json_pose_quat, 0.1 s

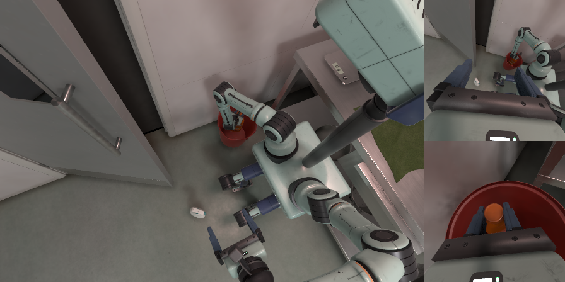R -142 -513 286, -62 -45 -64, -59 80 0, 38. L 299 84 1013, -1 -79 -62, -99 -5 9, 94. Camera 366 63 1664, -17 -31 -93, -92 39 4
{"right": {"position": [-0.142, -0.513, 0.286], "rotation": [0.401, 0.283, -0.861, 0.132], "gripper": 0.038}, "left": {"position": [0.299, 0.084, 1.013], "rotation": [0.329, 0.665, -0.604, 0.290], "gripper": 0.094}}

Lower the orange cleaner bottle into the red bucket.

{"right": {"position": [-0.141, -0.512, 0.251], "rotation": [0.401, 0.284, -0.861, 0.133], "gripper": 0.000}, "left": {"position": [0.299, 0.085, 1.013]}}
